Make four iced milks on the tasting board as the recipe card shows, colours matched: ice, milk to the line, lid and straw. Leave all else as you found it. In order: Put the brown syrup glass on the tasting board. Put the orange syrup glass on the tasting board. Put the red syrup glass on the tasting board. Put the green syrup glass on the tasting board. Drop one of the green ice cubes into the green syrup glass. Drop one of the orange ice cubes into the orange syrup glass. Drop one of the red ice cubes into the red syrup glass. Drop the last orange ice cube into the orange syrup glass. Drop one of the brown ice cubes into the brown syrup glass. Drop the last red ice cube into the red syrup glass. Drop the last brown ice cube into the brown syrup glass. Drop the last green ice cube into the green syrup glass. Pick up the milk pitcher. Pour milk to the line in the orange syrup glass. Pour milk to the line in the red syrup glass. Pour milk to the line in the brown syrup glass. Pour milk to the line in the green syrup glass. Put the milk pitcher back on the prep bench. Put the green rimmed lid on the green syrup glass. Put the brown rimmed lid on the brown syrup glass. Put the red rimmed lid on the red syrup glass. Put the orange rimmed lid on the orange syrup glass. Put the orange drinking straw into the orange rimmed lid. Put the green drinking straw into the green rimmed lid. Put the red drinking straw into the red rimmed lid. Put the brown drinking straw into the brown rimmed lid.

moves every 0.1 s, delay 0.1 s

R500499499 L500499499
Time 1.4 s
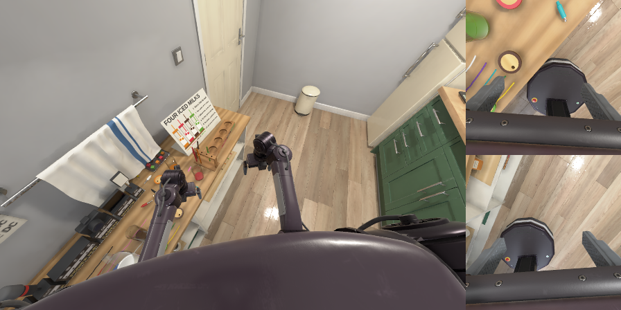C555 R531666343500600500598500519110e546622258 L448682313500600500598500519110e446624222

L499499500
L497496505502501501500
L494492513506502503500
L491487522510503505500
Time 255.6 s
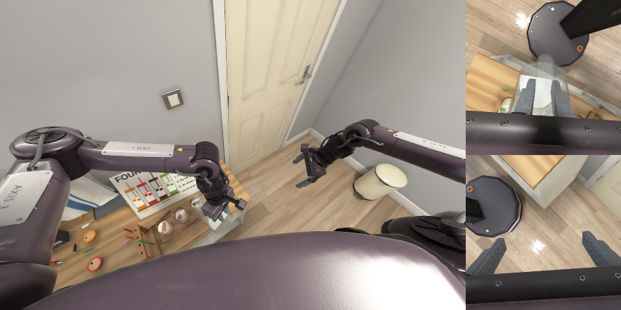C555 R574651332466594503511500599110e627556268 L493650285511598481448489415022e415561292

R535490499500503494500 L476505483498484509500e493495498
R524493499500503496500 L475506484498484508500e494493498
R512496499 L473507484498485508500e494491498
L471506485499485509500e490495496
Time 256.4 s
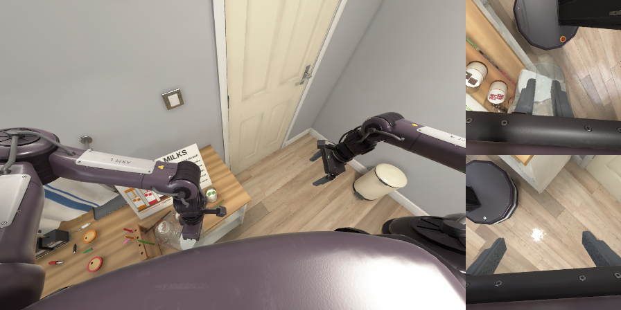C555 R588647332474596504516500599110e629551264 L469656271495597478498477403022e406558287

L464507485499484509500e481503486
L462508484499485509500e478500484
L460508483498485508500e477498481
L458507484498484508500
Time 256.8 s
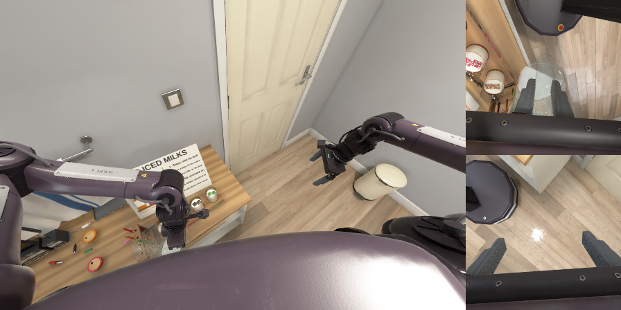C555 R589647332474596504516500599110e629551264 L453660265489596474525477406022e397559281

L456507483498484509500
L455507482498484509500
L454507482498484509500
L453506481498484509500
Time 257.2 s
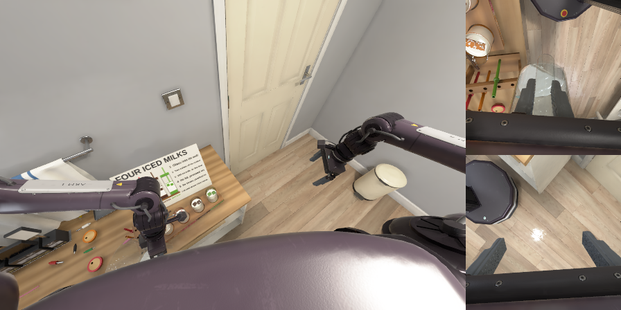C555 R589647332474596504516500599110e630551264 L434664258485593468550479416022e386559269

L451506479499485509500
L449505478499485509500
L448505478498484509500
L447505477498484509500
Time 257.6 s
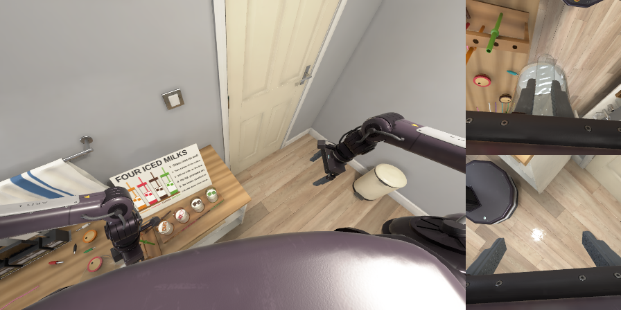C555 R589647332474596504516500599110e630551264 L413667249482590462571485431022e377557251

L446504475498484509500
L446503474498484509500
L446504473498484509500e496500463
L448506473498485508500e499503469
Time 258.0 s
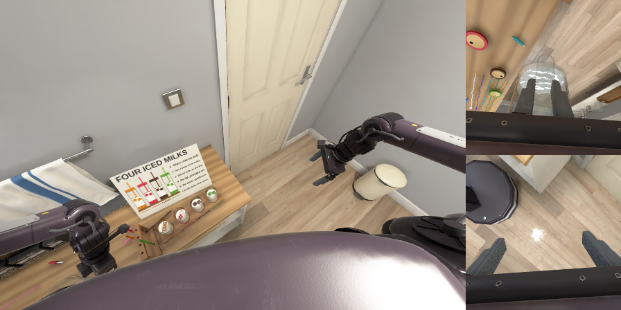C555 R589647332474596504516500599110e630551264 L389669238481587454587494451022e372555233

L458517478498489506500e500505489
L472529486499493505500e502513509
L487534494
L498534498500499501500
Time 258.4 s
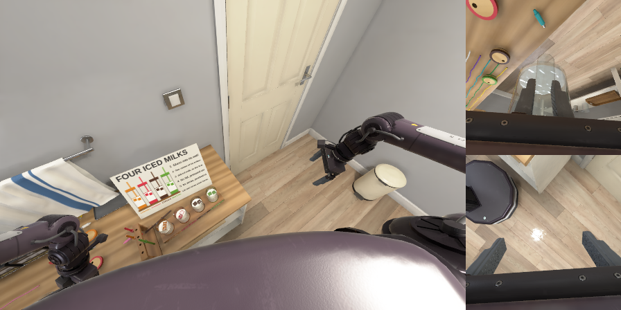C554 R589647333474597504516500599110e630551265 L373679230481584450594500465022e372558226

L501526501
L501517500
L502508499e502508504
L501502498
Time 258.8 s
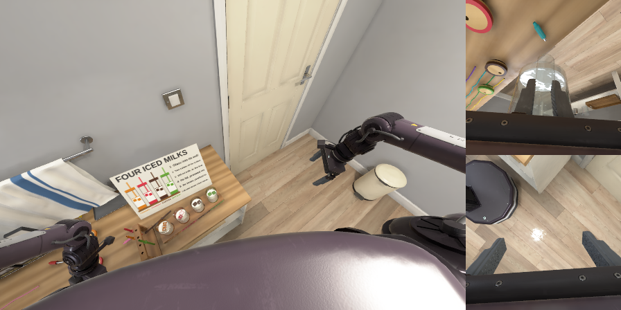C555 R589647332474597504516500599110e630551264 L373689230481585450594501466022e374564233

L500499499499500500500
hold
hold
hold
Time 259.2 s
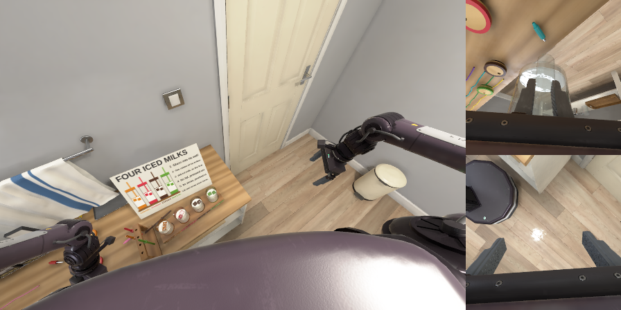C555 R589647332474597504516500599110e630551265 L373690230481584450594500466022e374565233

hold
R501499499 L501498499
R502500499 L502498499
hold
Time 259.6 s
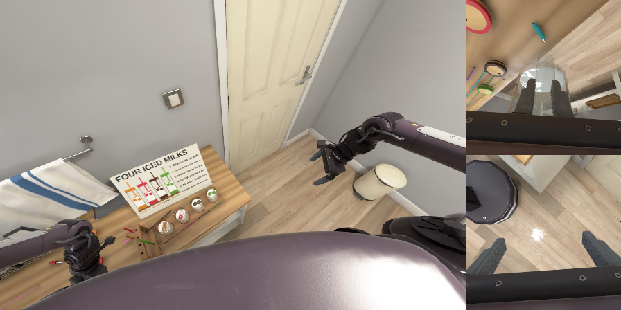C555 R589647332474597504516500599110e630551264 L373689230481584450594500466022e374565233

hold
hold
hold
hold
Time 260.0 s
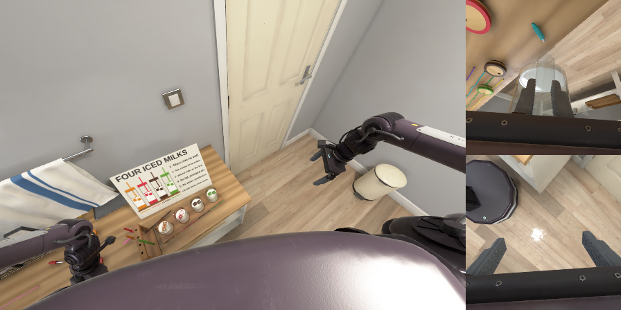C555 R589647332474596504516500599110e630551264 L373689230481584450594500466022e374565233

B499502500
B497508499
B493516498
B489524498
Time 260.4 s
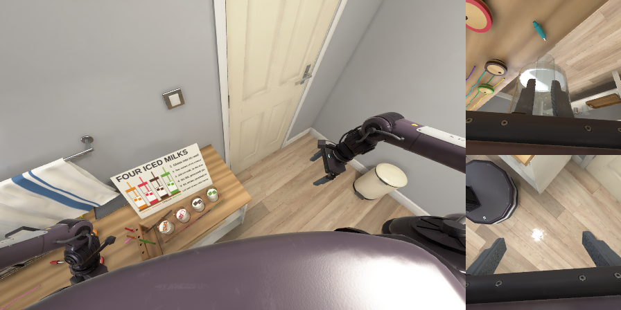C555 R589648332474596504516500599110e629551264 L372689230481584450594501466022e373565233

B486532498
B483540497
B480547496
B477552495
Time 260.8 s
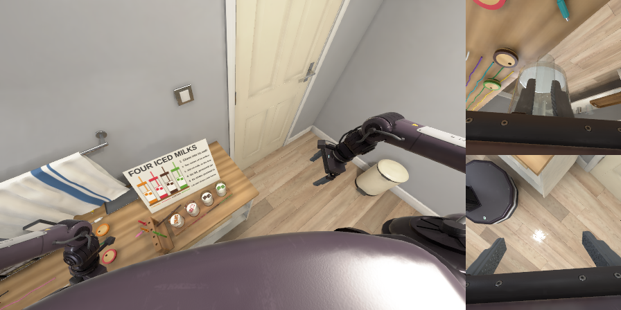C555 R589647332474596504516500599110e631551266 L372689230481584450594500466022e375565234

B476556495
B475559495
B474561495
B473562495
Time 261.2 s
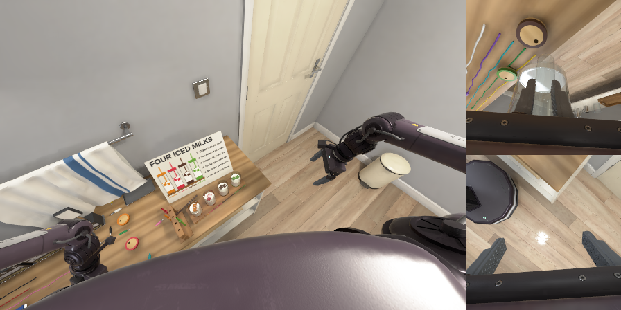C555 R589647332474596504516500599110e632551267 L373689230481584450594500466022e376565235

B473562495
B474561494
B475558495
B476554495
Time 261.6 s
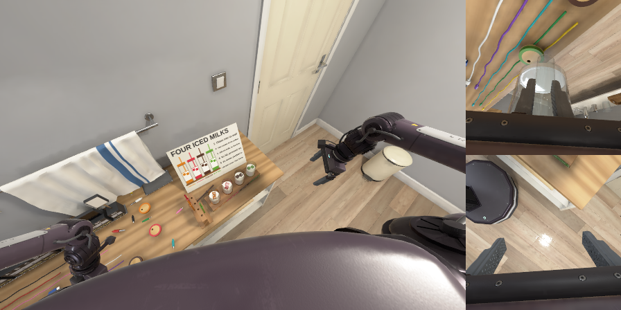C554 R589647332474597504516500599110e633551267 L373690231481585450594500466022e377565235

B478550496
B481544496
B484538497
L502498500 B487531497
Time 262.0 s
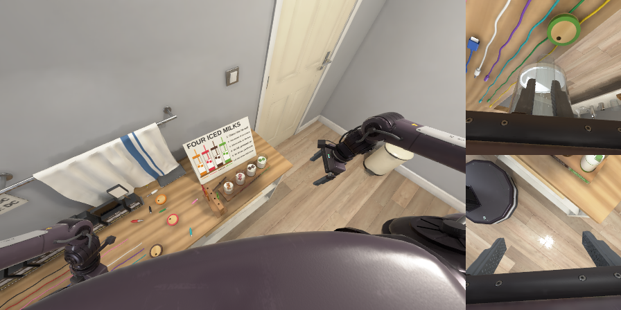C554 R590647333474597504516500599110e633551267 L374690231482585450594500466022e377565235

B490523498
B494514499
B497506500
hold
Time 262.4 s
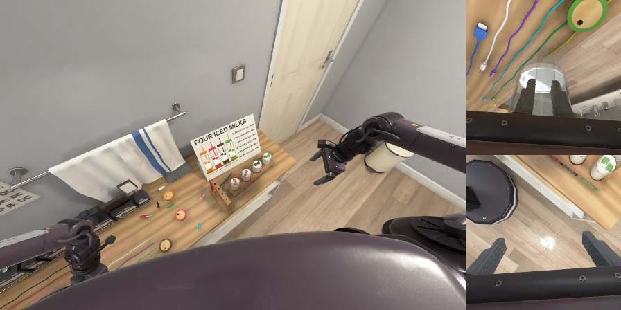C554 R590647333474597504516500599110e631551266 L374690231482585450594500466022e375565234

hold
hold
hold
hold
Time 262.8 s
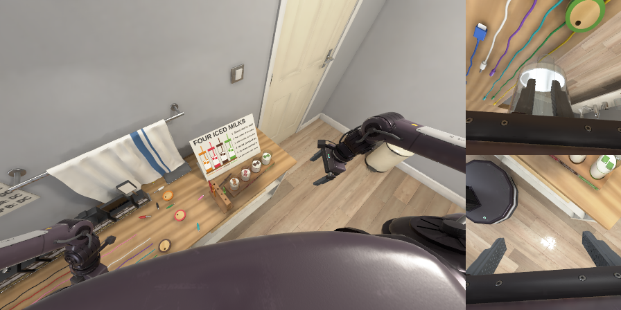C555 R589647332474596504516500599110e629551264 L373689230481584450594500466022e373565233

L494501507
L489502517
L485504527500499500500
L483507530
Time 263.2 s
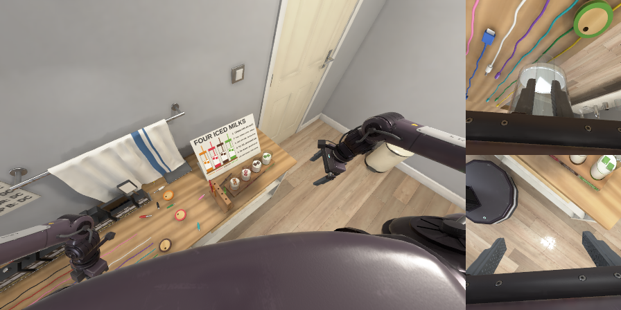C554 R589647333474597504516500599110e630551265 L370690236482584450594500466022e374566236

L485515524
L491522513
L496519505
L499512500
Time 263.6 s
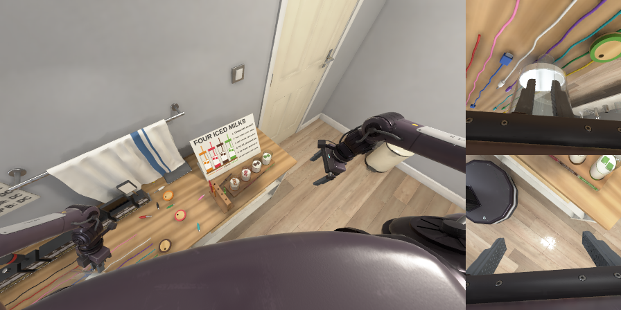C555 R589647332474597504516500599110e630551264 L364698244482585450594500467022e378573244

L500509499
L501509499499499500500
L501509499
L501508500500500500528
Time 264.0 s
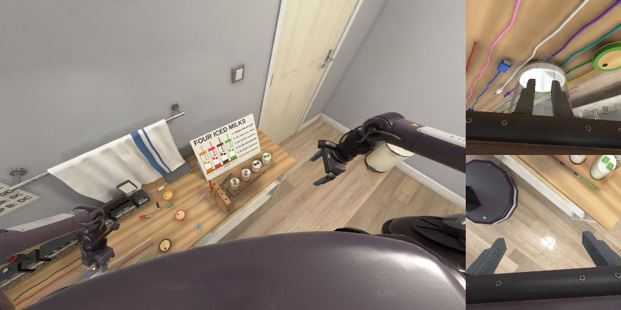C555 R589647332474597504516500599110e630551264 L364703244483584449595499468022e381577247

L500504500
L500501499
hold
hold
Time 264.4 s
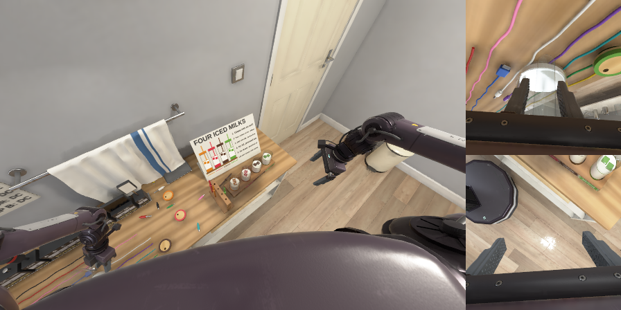C555 R589647332474596504516500599110e630551264 L364705244483585449594500467046e382579248

L500499499
hold
hold
L501495501504500499500
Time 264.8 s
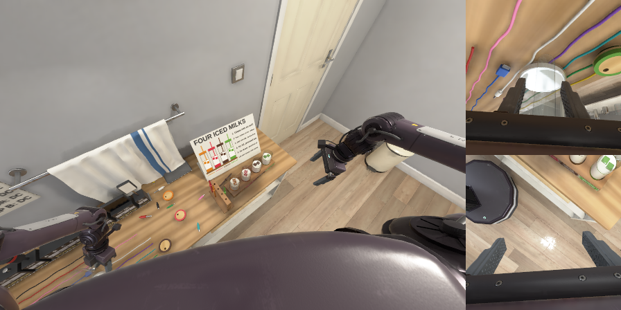C555 R589647332474596504516500599110e630551264 L364705244483584449594500467050e382579248

L502491504507500498503
L502487506510500496500
L503484508512500495504
L504482509513500496500
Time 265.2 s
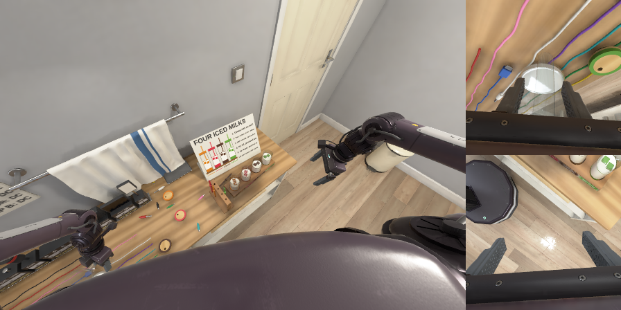C555 R589647332474596504516500599110e630551264 L365701247486590460594500467054e378573242

L505483509513500496500
L503487507510500496500
L502491504507500497500
L502495503504500499504
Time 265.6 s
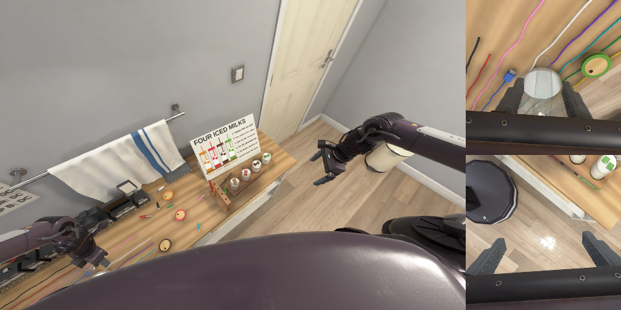C555 R589647332474596504516500599110e630551265 L366694251491597475594500467054e373564230

hold
L500499500500500500497
L500500499500500500460
L500500499500500500460
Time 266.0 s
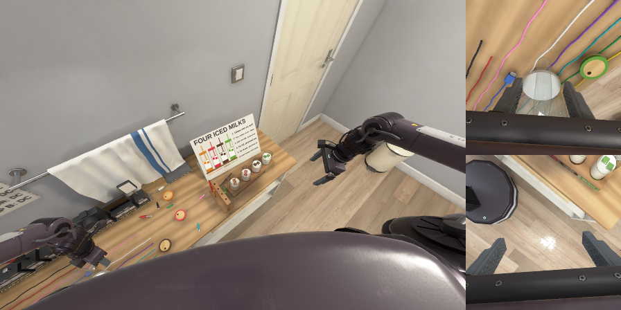C555 R589647332474596504516500599110e630551264 L367693251492597477594500467058e373562228

L500500498500500500460
hold
L500499499500500500460
L500499499500500500466
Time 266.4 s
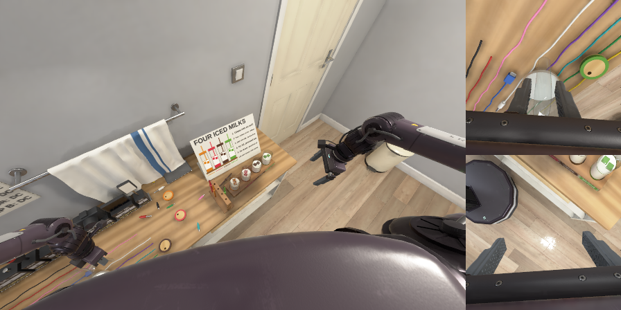C555 R589647332474596504516500599110e630551265 L367694251492597477594500467026e373562228

hold
hold
hold
hold
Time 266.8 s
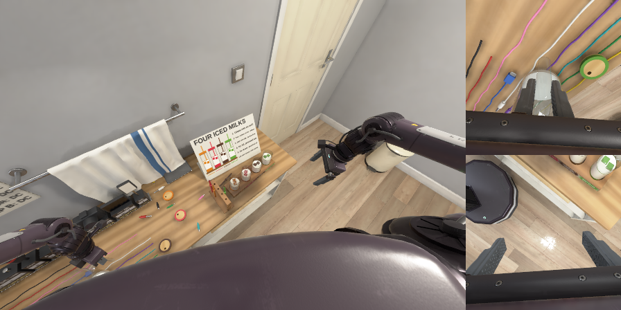C555 R589647332474597504516500599110e630551264 L367693251492597477594500467022e373562228

hold
hold
L497500500500496500500
L494500500500491500500
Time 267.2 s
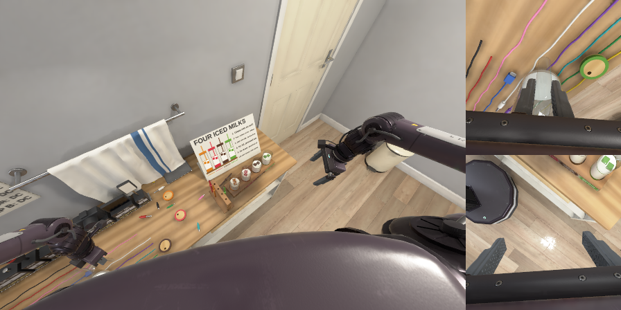C555 R589647332474596504516500599110e630551264 L366693251492597477595500468022e373562228

L491500501500487500500
L488500501500484500500
L486500500500482500500e501502507
L485500499500480500500e501502507
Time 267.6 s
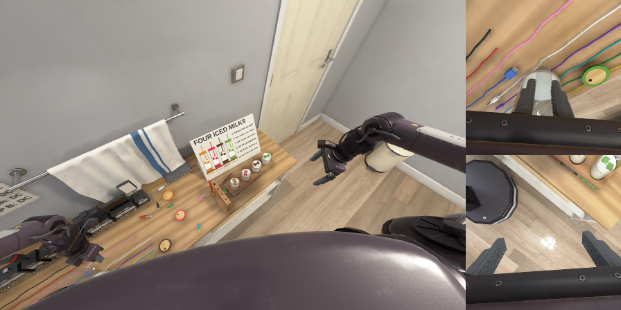C555 R589647332474596504516500599110e630551264 L362694252497597476599500489022e373563229

L485500499501480500500e501503505
L485500497500480500500
L485500496500480500500
L485500496500480500500
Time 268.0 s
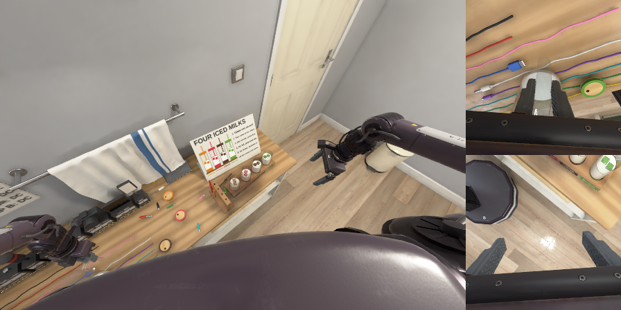C555 R589647332474596504516500599110e630551264 L355694252505597476598500520022e373564231

L485500494500480500500
L486500493500481500500
L488500492500482500500
L490500492500484500500
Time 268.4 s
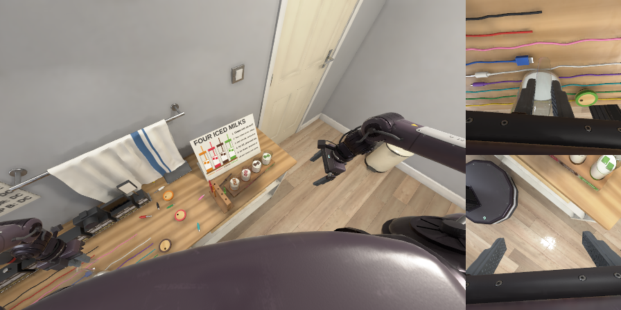C555 R589647332474596504516500599110e630551264 L349694249512597479587500549022e374567231

L492500494500488500500
L495500496500493500533
L498500498500497501500
L500500498500499501500
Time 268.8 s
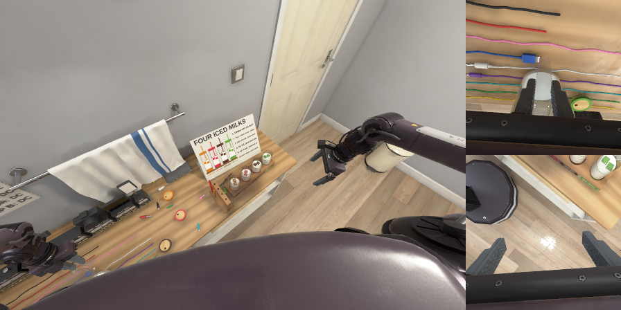C555 R589647332474597504516500599110e630551265 L346694248516597481578499562022e374568231

hold
hold
hold
hold
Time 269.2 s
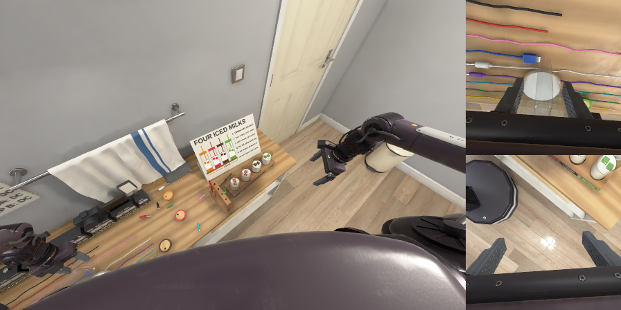C555 R589647332474597504516500599110e630551265 L346694247515597481578500563055e374568231

hold
hold
hold
hold
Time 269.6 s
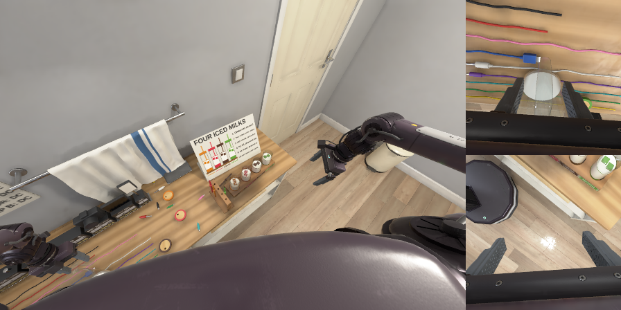C555 R589647332474597504516500599110e630551265 L346694247515597481578500563055e374568231

hold
L500488502
L498476504
L496468505500501500500
